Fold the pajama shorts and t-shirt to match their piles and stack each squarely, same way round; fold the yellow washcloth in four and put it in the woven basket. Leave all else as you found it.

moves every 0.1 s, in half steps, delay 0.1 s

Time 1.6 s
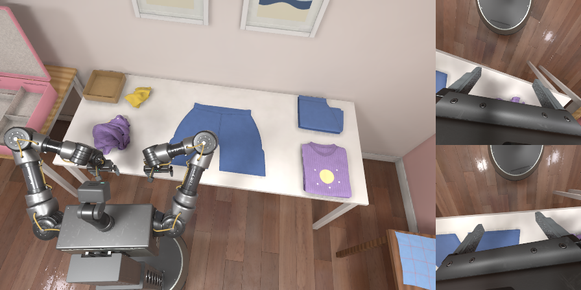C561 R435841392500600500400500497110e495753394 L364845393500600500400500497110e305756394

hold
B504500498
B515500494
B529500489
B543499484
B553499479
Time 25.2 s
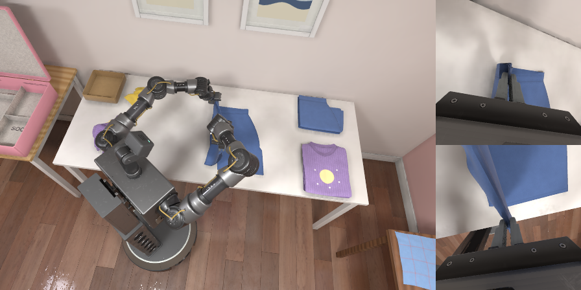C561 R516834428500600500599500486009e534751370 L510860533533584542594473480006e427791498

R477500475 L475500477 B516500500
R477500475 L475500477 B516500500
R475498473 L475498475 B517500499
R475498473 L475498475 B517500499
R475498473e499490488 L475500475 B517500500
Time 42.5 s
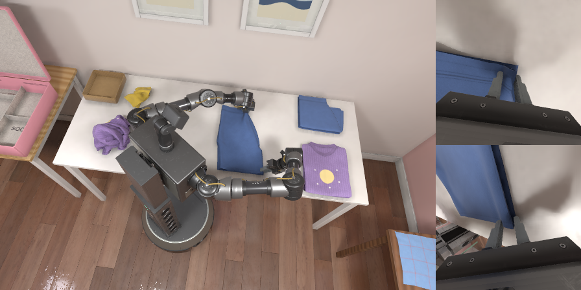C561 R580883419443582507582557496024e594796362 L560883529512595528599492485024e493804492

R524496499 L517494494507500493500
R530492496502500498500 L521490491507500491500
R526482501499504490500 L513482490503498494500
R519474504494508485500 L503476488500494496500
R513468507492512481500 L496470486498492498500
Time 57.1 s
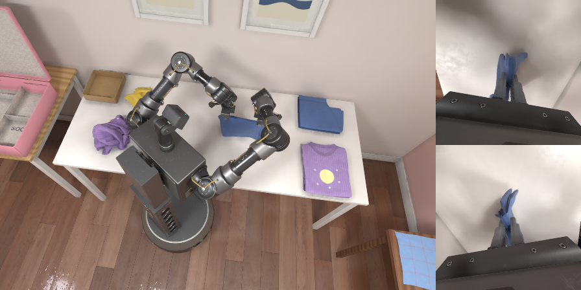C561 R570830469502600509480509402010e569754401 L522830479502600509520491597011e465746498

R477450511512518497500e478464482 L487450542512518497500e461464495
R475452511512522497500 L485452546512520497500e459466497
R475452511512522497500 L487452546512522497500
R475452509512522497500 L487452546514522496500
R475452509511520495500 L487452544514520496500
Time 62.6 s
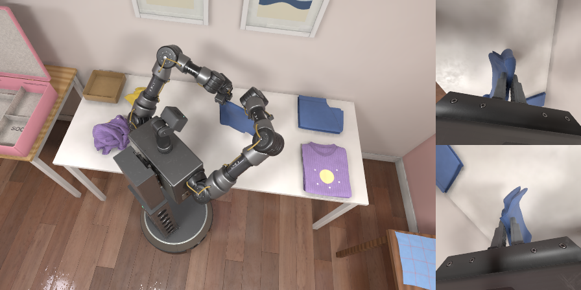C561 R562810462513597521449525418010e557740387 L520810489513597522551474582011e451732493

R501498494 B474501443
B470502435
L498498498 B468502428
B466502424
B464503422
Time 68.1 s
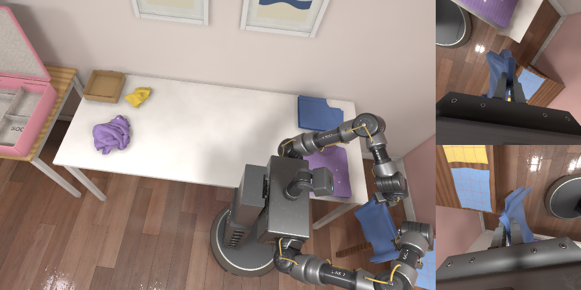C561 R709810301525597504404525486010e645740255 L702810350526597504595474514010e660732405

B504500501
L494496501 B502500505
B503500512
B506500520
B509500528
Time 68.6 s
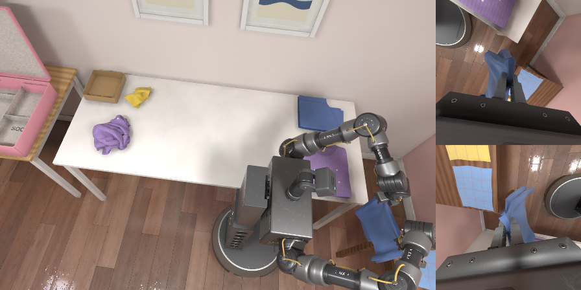C561 R712810303526597504405526484010e649740255 L704810352526596505595474516010e663732405

R504502504 L502502504 B511500535
L500500504 B513500542
B515500549
B517501556
R500498502 B519501563
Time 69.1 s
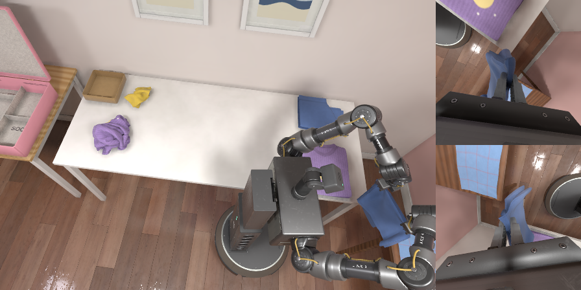C561 R725810323524597508408526470010e668740266 L709810370525597509592474530010e661732416

L502500504 B521501566
R500500502500498500500 L500500504 B523501572
B524501576
R498498502 B525502580
B526502583
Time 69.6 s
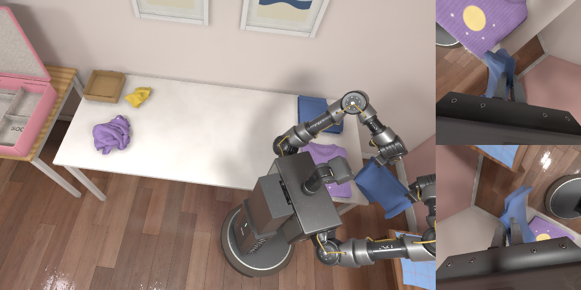C561 R739810362521597514419526447010e698740291 L712810404522597515581474553010e653732435

B527502584
B527502584
L498498500 B527502585
B527502586
L496498500 B527502585
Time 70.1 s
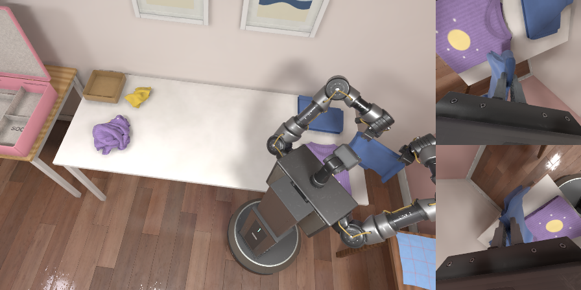C561 R742810412516597520440526424010e724740331 L703810443516597521561474575010e638732454

B526502583
B525502580
B524502576
B523502571
B521502566
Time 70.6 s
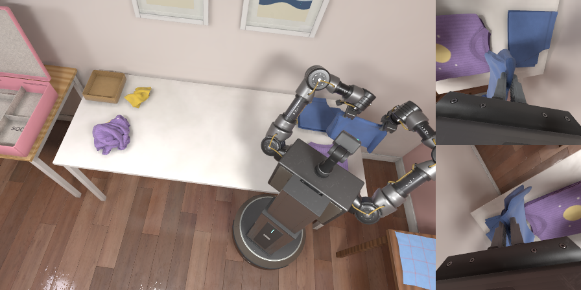C561 R730810457509597524464525410010e737740376 L684810476509597524536474590010e618732468

L500498498 B520501562
R500498498 B518501555
R502498496 B516501550
B513501542
L500498496 B510501534
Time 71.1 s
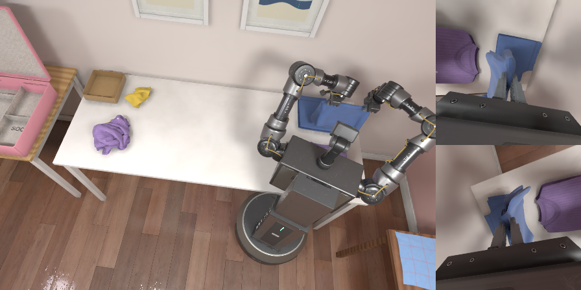C561 R714810487504597525484525405010e738740410 L665810496504597526516474595010e601732474

B508501527
R502498496 B506501519
L502498498 B504501511
R504498498500502500500
hold
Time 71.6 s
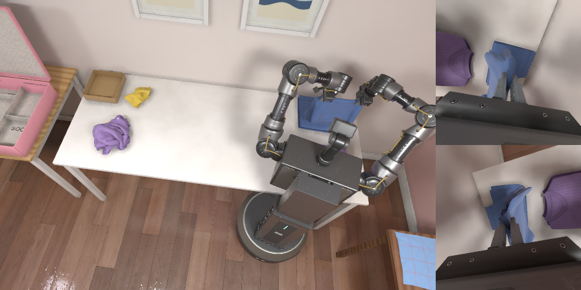C561 R707810496502597525491525404010e736740423 L658810501502597526509474596010e595732475

hold
hold
hold
B500500500
hold
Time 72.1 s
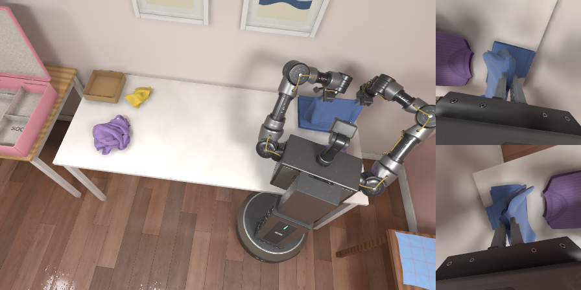C561 R707810496502597525490525404010e736740423 L658810501502597526509474596010e595732475

hold
hold
hold
hold
hold
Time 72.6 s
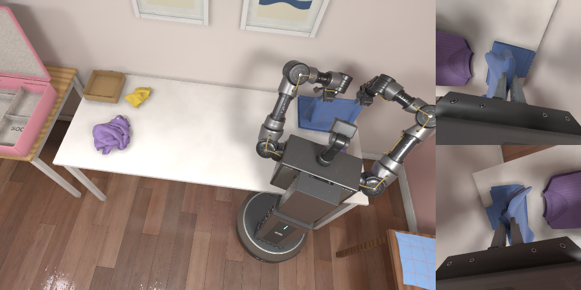C561 R707810496502597525490525404010e736740423 L658810501502597526509474596010e595732475

hold
hold
hold
hold
hold
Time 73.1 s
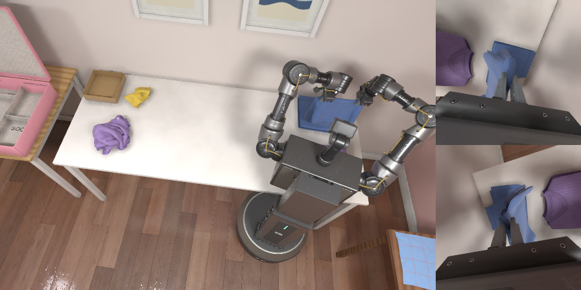C561 R707810496502597525490525404010e736740423 L658810501502597526509474596010e595732475

hold
hold
hold
hold
hold
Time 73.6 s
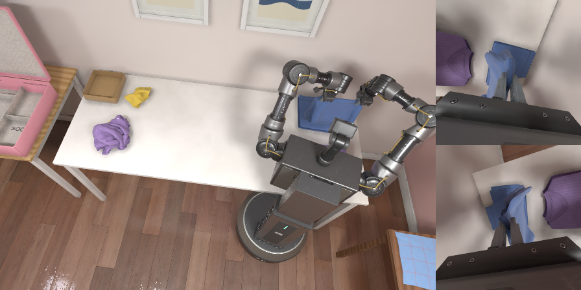C561 R707810496502597525490525404010e736740423 L658810501502597526509474596010e595732475

hold
hold
hold
hold
hold
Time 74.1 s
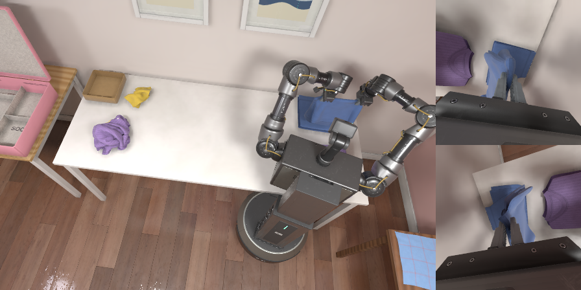C561 R707810496502597525490525404010e736740423 L658810501502597526509474596010e595732475

hold
hold
hold
hold
hold
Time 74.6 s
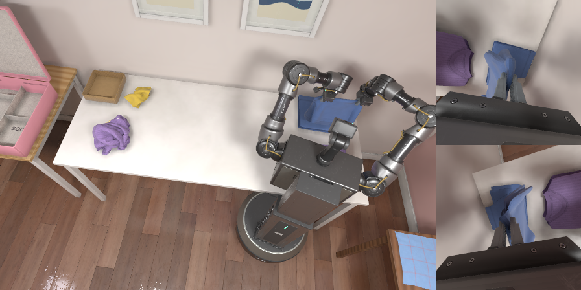C561 R707810496502597525490525404010e736740423 L658810501502597526509474596010e595732475

hold
R501500510502500500500 L501500510502500500500
R503500524504500500500 L503500524504500500500
R507502539508502499500 L507502541508502499500
R508504549510502499500 L508502553510502499500
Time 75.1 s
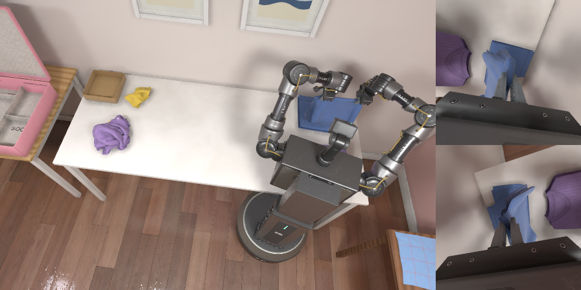C561 R708810500503596528490528404010e735741425 L659810505503596528510471595010e596733476

R509504555512502499500 L509502559510502499500
R509502557512502499500 L509502559510502499500
R509502557512502499500 L509502559512502499500
R507502556512502497500 L509502557512502499500
R507504556512502497500 L509500557512502499500e513510505
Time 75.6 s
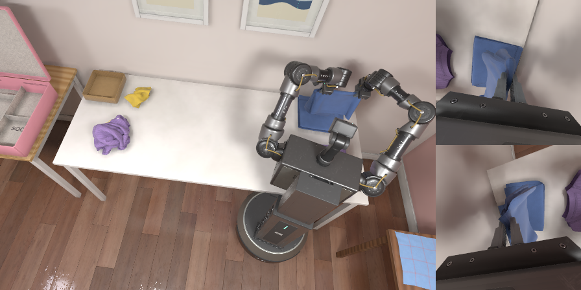C561 R710811513504593535489536407010e733744430 L661811519504593536511464593010e598736478

R507502556512502499500 L509502557512502499500e513510507
R509506555510502499500 L509504557510502499500e513514509
R509508557510500499500 L509508557508502499500e514518514
R507512556508500499500 L509510557508500499500e514520514
R507512558508500499500 L507512558508500499500e516522516
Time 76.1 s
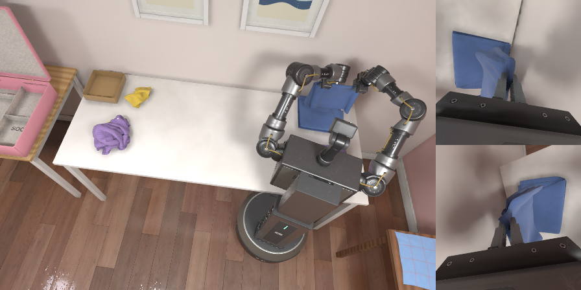C561 R712813528506590543488544411010e728750439 L663813535505590543512457589010e603740481

R507512556506500499500 L507512556508500499500e516524516
R507512556506500499500 L507512556508500499500e515530520
R507510556508500499500 L509512555506500497500e513534525
R506510554 L506512554506500499500e513534523
R507508545506500499500 L505508546506500499500e512528517
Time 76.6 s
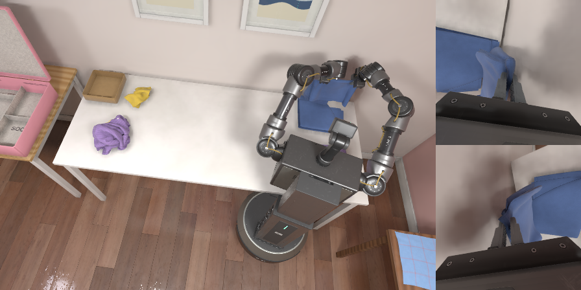C561 R714816542506588548489548413010e721757447 L665817549506588548511452587010e607748486

R504506534 L504506532e508522513
R502502516504500498500 L502502516
L500498504502500500500
hold
R500498498
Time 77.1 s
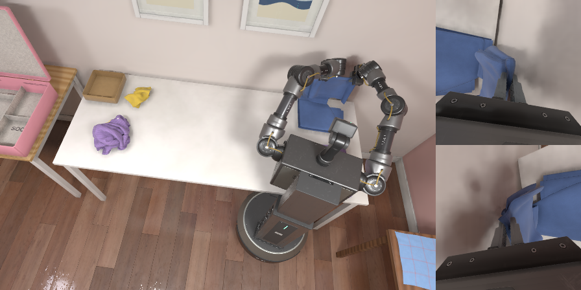C561 R714818547507587549489550414010e718760450 L666818553506587549511450586010e608751488

hold
hold
hold
hold
R498498500
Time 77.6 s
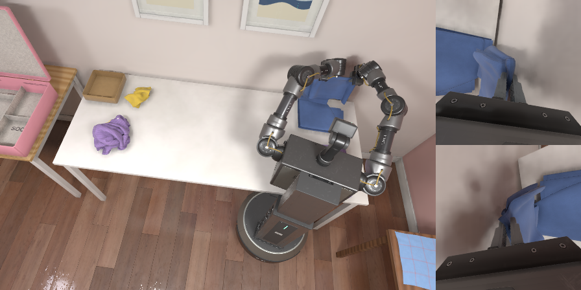C561 R714818547507587549489550414010e718760450 L666818553506587549511450586010e608751488

hold
hold
hold
hold
hold
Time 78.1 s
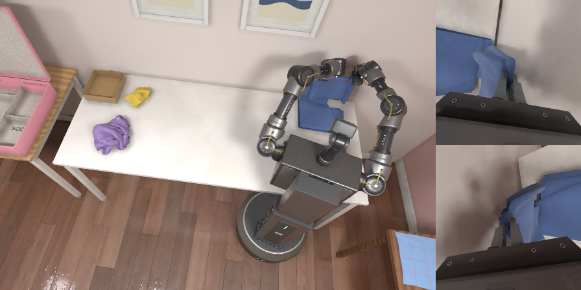C561 R714818547507587549489550414010e717760450 L666817553506587549511450586010e608751488

hold
hold
hold
hold
hold
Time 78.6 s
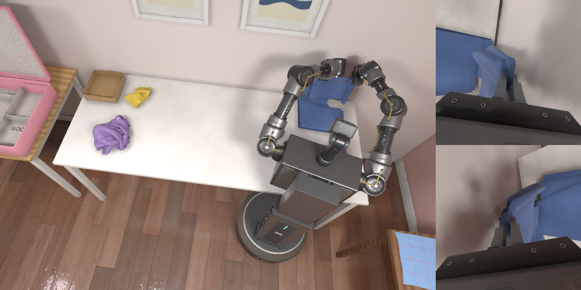C561 R714818547507587549489550414010e717760450 L666817553506587549511450586010e608751488

hold
hold
hold
hold
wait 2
R501500508504502502500 L501500508504500500500
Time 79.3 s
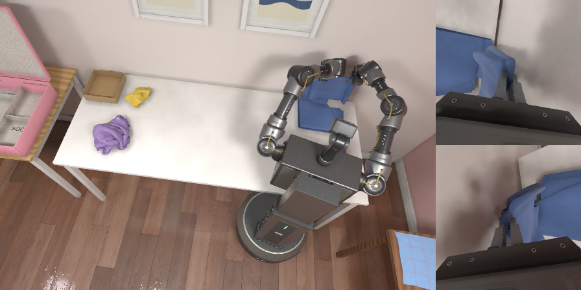C561 R714818547507587549489550414010e717760450 L666817553506587549511450586010e608751488

R504500518508502501500 L502500520508500499500
R506500530512500499500 L504502534514500496500
R506502538516500498500 L505504540516500496500e498522518
R503514528514500498500 L504514530514500498500
R501526512512500499500 L499526512510500499500
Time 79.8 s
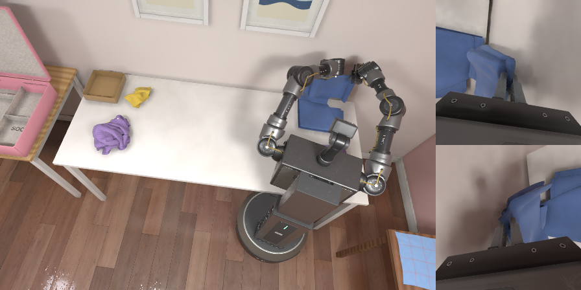C561 R715818553507582557489557419010e718762451 L667818560508582557510443581010e608753490

R501532492508500499500 L499530490508500499500
R499530478 L497530476
R496526468 L496528468502500500500
R494526466502500500500e536494482 L494526468502500500500
R496526466504500500500e536492480 L494526466
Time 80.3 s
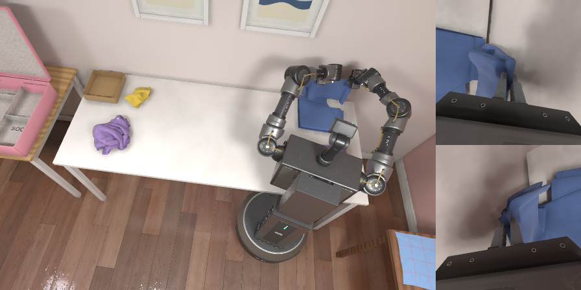C561 R715826550508579560489561421010e726764449 L666826556508579561510439579009e606756493

R496526464 L496526464502500500500
R496524464502500500500 L496524462502500500500
R496522464502500500500 L496522464504500500500
R496522464502500500500 L494522464
R496522464502500500500 L494522466502500500500
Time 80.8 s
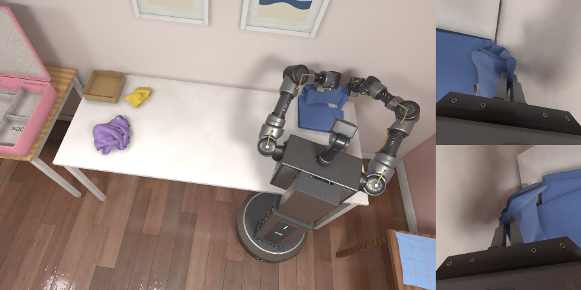C561 R714833540508577563489563423010e736763444 L665833547509577563510437577009e604756494

R496520470502500500500 L496518470502500500500
R497514478502500500500 L497512478
R499508488 L498506486
hold
hold
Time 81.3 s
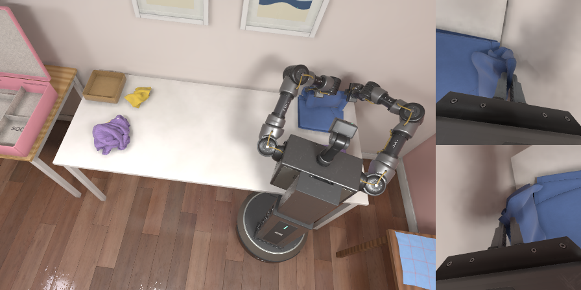C561 R713836536508577564489564424010e739764442 L665836542509577563510436576009e604756494

hold
L500500500
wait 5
R499500490 L497500490502500500500
R498502480502500500500 L496502480
R496504466 L496504466502500500500
R495506458502498500500e518490480 L495506458502500502500e511488487
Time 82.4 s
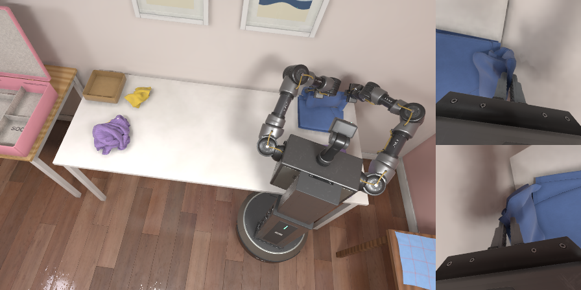C561 R713836534508576564490565424010e740764441 L664836541509576564510435576009e604756494

R495508454e518488480 L493510455504500502500e514488484
R494510452502498500500 L493512455
R495514456502500500500 L495516456
R495520458 L495518458502498500500
R493522459502500500500 L493522459
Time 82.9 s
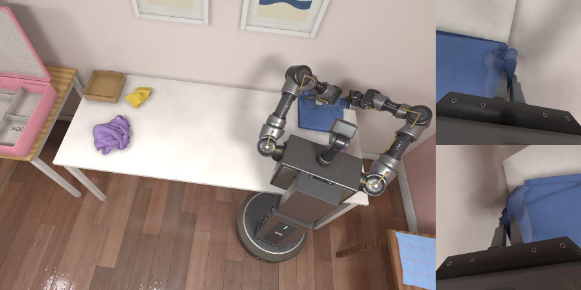C561 R711839523508575566490566426010e745762436 L663840529509575566510434574007e608754491

R495522458 L495522456e526492481
R495524460 L495524458e531486472
R496528462 L496526462502500502500e531492476
R494532464502500500500 L494532464e531506486
R494534466 L494534468502500500500e529514493
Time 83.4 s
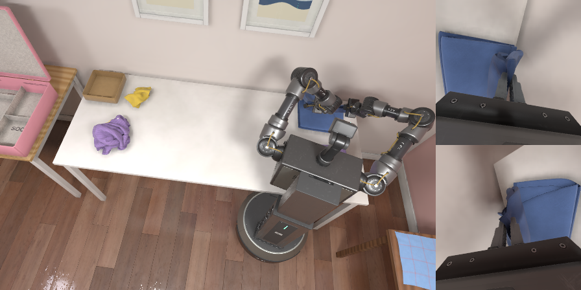C561 R710845514508574566491567426010e748763435 L662845520508574567509433573007e613753487

R496534468 L494534468e529516493
R496534468 L496536468502500500500
R496536468502500500500 L496534468
R497536472 L496536470502500500500
R497540476e497518512 L497540476
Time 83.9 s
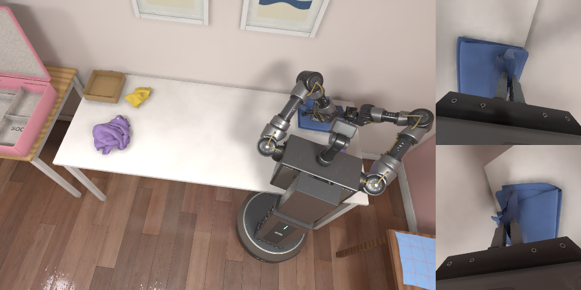C561 R709854506508573567491568427010e750768436 L661854512508573568509432572007e621757485

R497542478502500500500e496520515 L495542478502500500500
R496542480e498526514 L496542480
R496540480502500500500e502532514 L496540480502500500500
R498534484 L498534484
R498524486 L499524488
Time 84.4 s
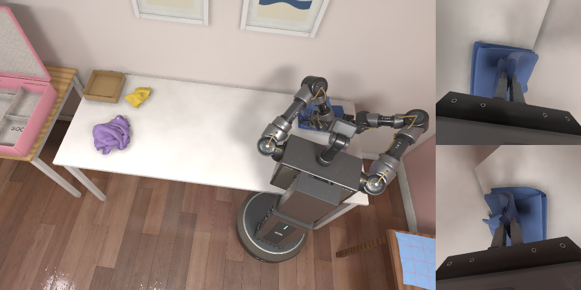C561 R708865500508572569491569429010e750775440 L660865506509572569509431571007e631766483

R499514492 L499514492
hold
hold
L500500500
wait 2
R500504500502500500500 L500506500502500500500
